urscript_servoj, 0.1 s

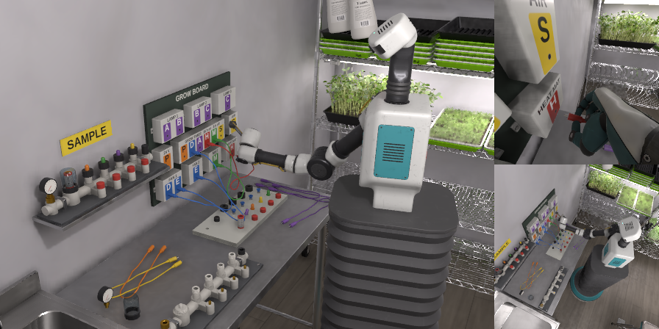R joints 34 16 58 -32 -73 118, 586 -506 99, 52 -18 -83, -32 -95 0, 1, tips 17 34 106, 19 56 108, 7 46 63, -10 43 55, -22 42 51. Torso joints 430. Base. Camera 24 1455 975, 24 -88 -40, -96 -26 0
servoj([0.5962, 0.2760, 1.0121, -0.5563, -1.2760, 2.0592])
rq_move(251)
set_thumb([0.017, 0.034, 0.106])
set_index([0.019, 0.056, 0.108])
set_middle([0.007, 0.046, 0.063])
set_ring([-0.010, 0.043, 0.055])
set_little([-0.022, 0.042, 0.051])
set_torso([0.430])
set_base([0.000, 0.000, 0.0000])

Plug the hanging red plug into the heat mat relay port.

servoj([0.5957, 0.2774, 1.0157, -0.5540, -1.2781, 2.0569])
rq_move(255)
set_thumb([0.021, 0.046, 0.100])
set_index([0.021, 0.044, 0.101])
set_ring([-0.010, 0.044, 0.056])
